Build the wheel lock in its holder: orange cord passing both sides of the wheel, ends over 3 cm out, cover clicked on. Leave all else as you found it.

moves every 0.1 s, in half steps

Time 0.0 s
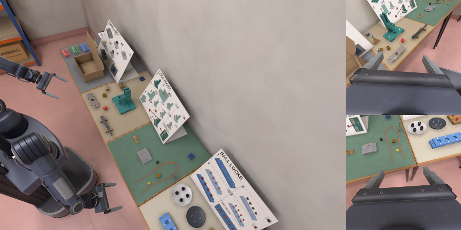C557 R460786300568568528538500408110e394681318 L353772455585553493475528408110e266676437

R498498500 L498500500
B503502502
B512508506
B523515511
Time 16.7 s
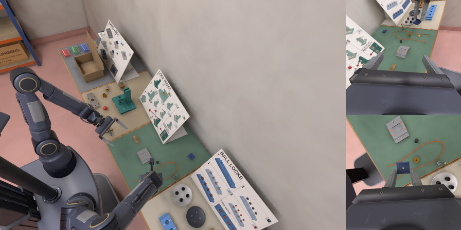C557 R498788328494594534598501517037e467684254 L453772377577553464444528422110e364676390

R485554583502470498500
R484552581502470498500
R484550579502472500500
R485548575500474500500e556552562
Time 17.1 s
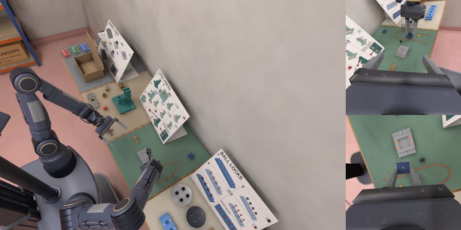C557 R495800345487594532592500538037e481694267 L453772377577553464444528422110e364676390

R487542566500476500500
R490536557502478500500
R490532551502482500500
R491522537500488500500
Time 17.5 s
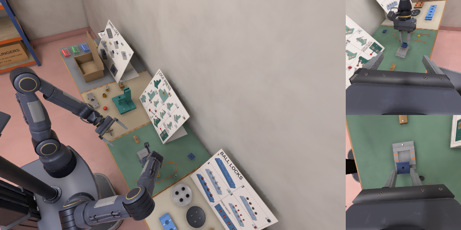C557 R493808358482594530586500552037e489703279 L453772377577553464444528422110e364676390

R494514522500492498500
R496506511
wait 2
R500498498
hold
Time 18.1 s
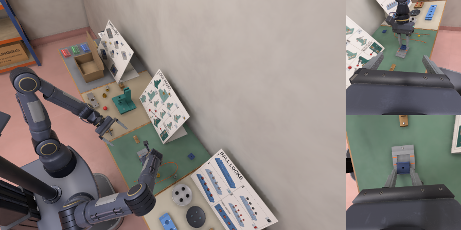C557 R493809360482594529584500554037e490705282 L453772377577553464444528422110e364676390

hold
R500498498
R502498498
hold
R500500498
R498500498500498500500
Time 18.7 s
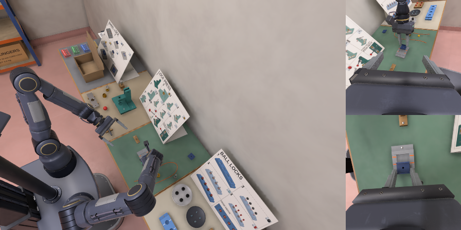C557 R493809360482594529584500554037e490705282 L453772377577553464444528422110e364676390

hold
hold
hold
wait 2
R490502519512500499500
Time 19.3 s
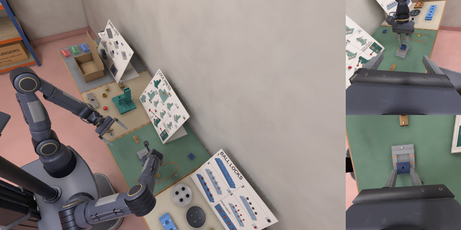C557 R493809360482594530584499554037e490706282 L453772377577553464444528422110e364676390

R481508535520500498500
R485510526516500499500
R494506509
R498502498
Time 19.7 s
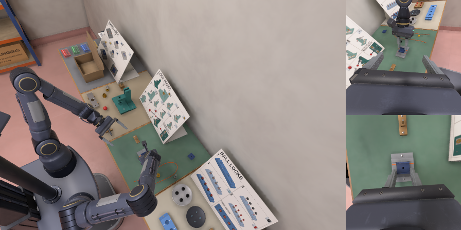C557 R490811364482591538584494554037e492708282 L453772377577553464444528422110e364676390

R497502495
R497504495492500500500
R497506496486500501500
R498508500484500501500
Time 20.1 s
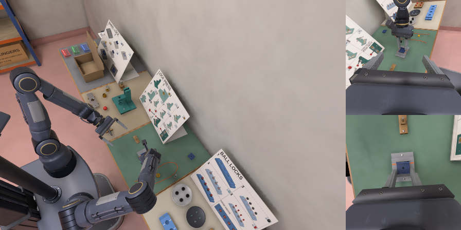C557 R490811364482593533584497554037e491707284 L453772377577553464444528422110e364676390

R498510500488500501500
hold
hold
R500500498510500500500
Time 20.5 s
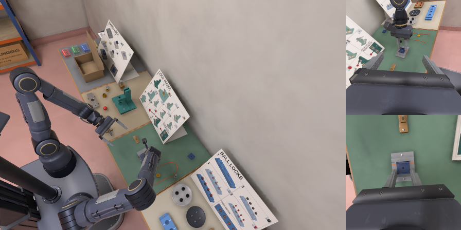C557 R490811365482594530584499554037e490707287 L453772377577553464444528422110e364676390

R500494500520500498500
R500496500516500499500
R498500498
R497502495
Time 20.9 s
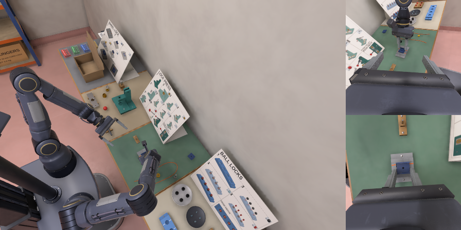C557 R490811365482591538584494554037e492708283 L453772377577553464444528422110e364676390

R496502491
R498502492492500500500
R499504496484500501500e499502523
R500504498484500501500
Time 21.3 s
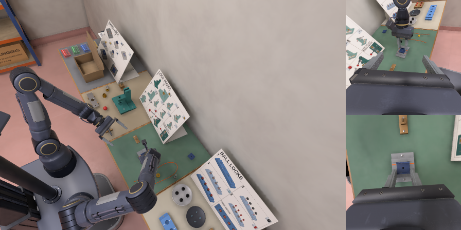C557 R490812365482593533584497555037e491707285 L453772377577553464444528422110e364676390

R500504498488502501500
R500502498
R500502498498500500500
hold
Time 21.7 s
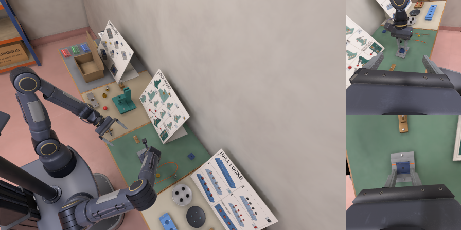C557 R490812365481594530584500554037e491708287 L453772377577553464444528422110e364676390

hold
R500500498498500500513
hold
hold
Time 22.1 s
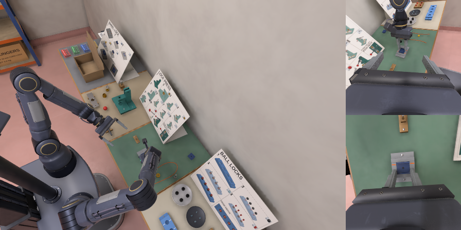C557 R490812365481594529584500554039e491708287 L453772377577553464444528422110e364676390

hold
hold
hold
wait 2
R500490498 L503510505498496502460
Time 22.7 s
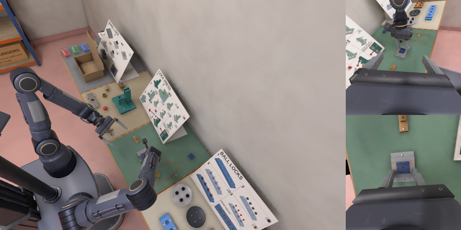C557 R490812365481594529584500554050e491708287 L453772377577553464444528422110e364676390

R501480496502502500500 L509524512497490507460
R506464489504506499500 L518542525494482511460
R513450477504512499500 L525556532491474514460
R524438460508522500500 L529566539489470517460
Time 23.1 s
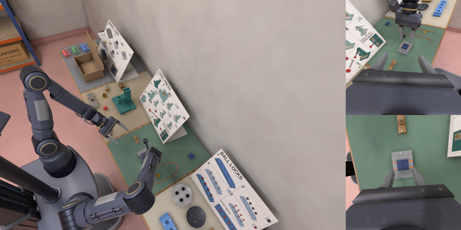C557 R492805362483593532586499550050e489703282 L457781382577557471453520414079e373679395

R535436444513530501500 L529568541490470519460
R544442427515534501500 L529572541490468521460
R547456421513534501500 L529570539490470519500
R550470416513534501500e468482415 L527564539491472516500
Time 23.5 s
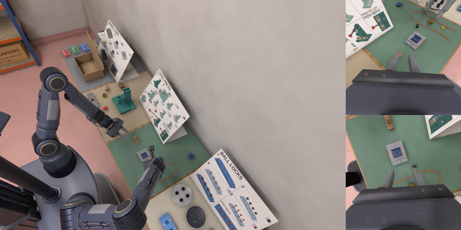C557 R501794348491590543596496528050e482694265 L464796390573566482471507405024e387686402

R551476414515536501500e468488417 L524556536493474514500
R551478412515536501500e465490423 L516540525494480511500
R552478409515536501500e463490430 L510528516495486507500
R553480411515536501500e462494436 L504512507
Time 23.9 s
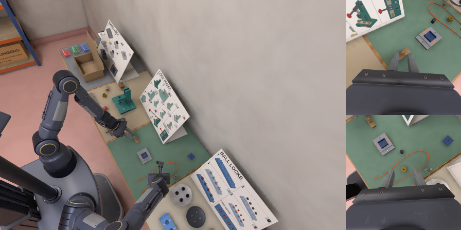C557 R513789329503584553600495501050e474692248 L468806396570571490485500401024e397691404

R551478414514536499500e461496443 L500502502500498502500
R552478409512536499500
R553478411513534501500
R549480414515534501500
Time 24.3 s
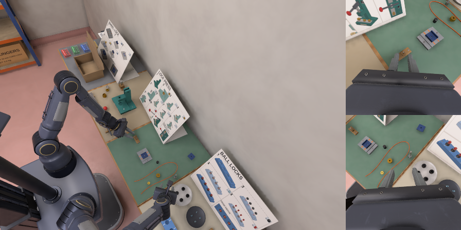C557 R525784310518579559597497474050e466691236 L468806397569572490486500401024e397692403

R545480421512532499500
R534484438510524500500 L498498500
R523490462506514501500
R510496481502508500500
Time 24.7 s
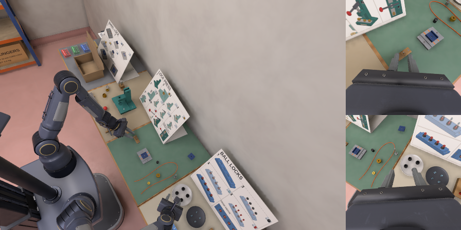C557 R533781297528574560591500458050e461691231 L468806397569572490486500401024e397692403

hold
hold
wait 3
R496498501
L496498501
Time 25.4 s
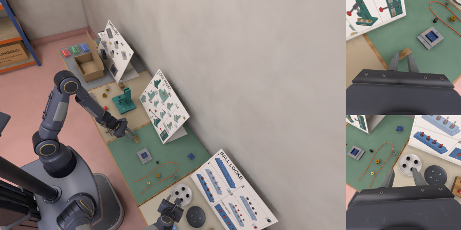C557 R533781297530574560590500456050e461690231 L468806397569572490486500401024e397691403

R496498501
hold
hold
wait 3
L511504496500500500494
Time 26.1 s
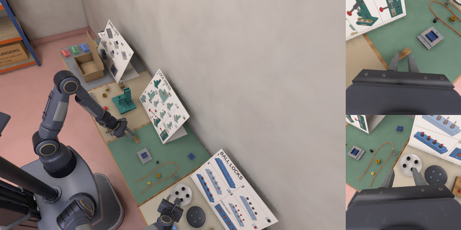C557 R533781297530574560590500456050e461690231 L468806397569572490486500401024e397691404

L525512493
L533520493
L532522495
L520520496
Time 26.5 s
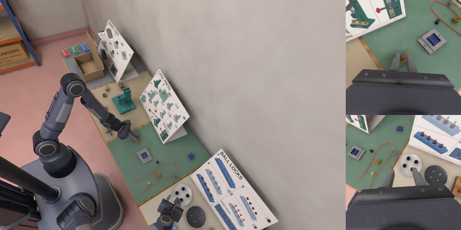C557 R533781297530574560590500456050e461690231 L474810396569572490486500401018e404695403

L504516499
L498508500
hold
hold
L498498500500500498482
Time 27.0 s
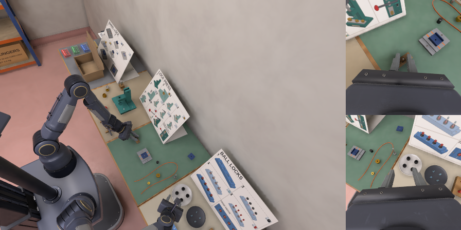C557 R533781297530574560590500456050e461690231 L475812395569572490486500401018e407697403

hold
hold
L498500498
hold
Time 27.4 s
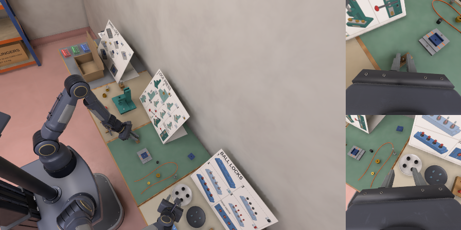C557 R533781297530574560590500456050e461690231 L475812395570571490486500401008e407697403

hold
L498498500
hold
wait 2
L498492498
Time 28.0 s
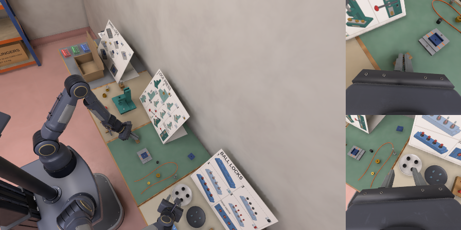C557 R533781297530574560590500456050e461690231 L475812395569571490486500401004e407697403

L499484496500502500500
L503474485500510500500
L507468474500516500500
L510468459500526500500
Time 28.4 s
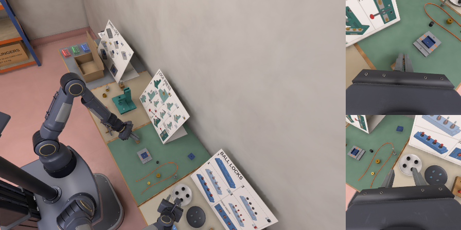C557 R533781297530574560590500456050e461690231 L476806391568571484478500403004e402695404

L514472448500532500500
L517482443500534500500
L518492441500536498500e513518512
L516506441500536498500e541508483
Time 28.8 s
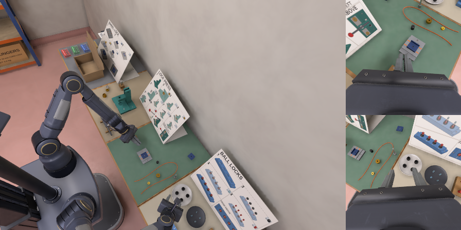C557 R533781297530574560590500456050e461690231 L481804379562571467453501412004e399697409

L514514442500534500500e551508471
L510514459500524502500e540508477
L504510472500516502500e527506484
L499504488e515504493
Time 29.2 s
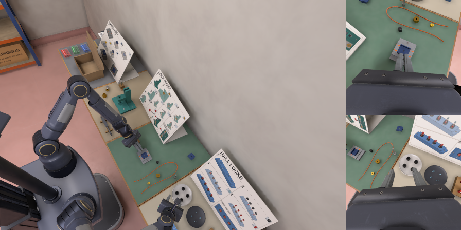C557 R533781297530574560590500456050e461690231 L483806371555572458440500420004e408699405

Le504502499
hold
L498500500
hold
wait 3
